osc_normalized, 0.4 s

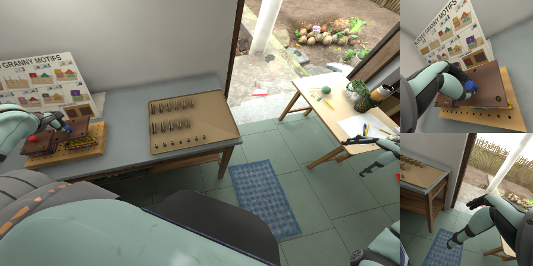R 421 -337 175, -15 40 -91, 94 34 0, 81, tips 13 -10 103, 18 89 104, 3 90 105. L 226 632 139, 10 -5 -99, -46 -89 -1, 16, tips 12 -26 104, 18 -56 105, 4 -54 105. Base. Head 20 54. Camera 102 26 617, 48 20 -85, 34 -94 -3

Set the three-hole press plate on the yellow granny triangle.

[0.000, 0.000, 0.000, 0.000, 0.000, 0.000, -1.00, 0.000, 0.000, 0.000, 0.000, 0.000, 0.000, 0.000, 0.000, 0.000, -0.012, 0.004, -0.070, -0.005, -0.006, -0.004, 0.96, 0.000, 0.000, 0.000, 0.000, 0.000, 0.000, 0.000, 0.000, 0.000, 0.000, 0.000, 0.000, 0.000, 0.000]
